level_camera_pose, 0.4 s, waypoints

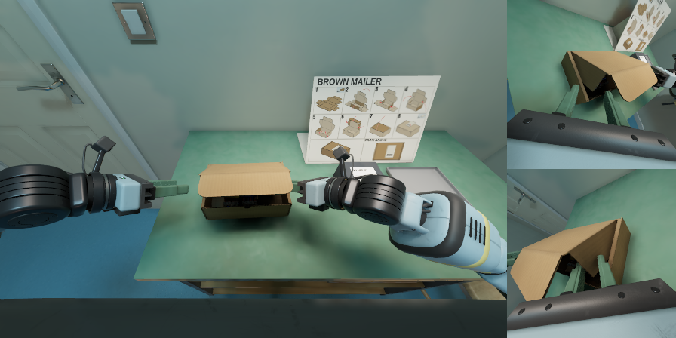R 90 386 273, -65 53 54, 76 45 47, 24. L -182 340 233, 62 61 49, 77 -38 -51, 46. Base. Head 0 50. Camera 503, 0 76 65, 100 0 0
R523596318435553554576545547024 L454585308562561549577462449046 B500500500 E500500

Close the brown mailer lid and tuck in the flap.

R522597318435554553576546547022 L453582308557572539572479434052
